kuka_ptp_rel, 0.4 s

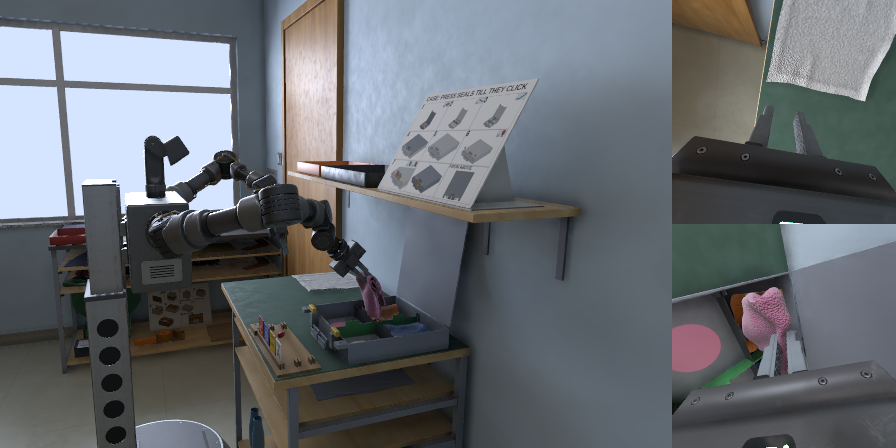R joints 119 50 -122 110 -51 -26 -123, 651 -358 946, 71 -3 -70, 70 -4 71, 10. L joints 122 31 -125 108 -58 8 -18, 567 238 912, 24 -5 -97, -6 -100 3, 30. Torso joints 616. Base. Camera -53 -1699 1381, 40 90 -17, 91 -40 1

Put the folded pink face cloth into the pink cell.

R: PTP_REL {A1 -0.08, A2 1.93, A3 -0.29, A4 5.57, A5 -1.34, A6 -3.35, A7 2.71}
R: GRIP(8.5)
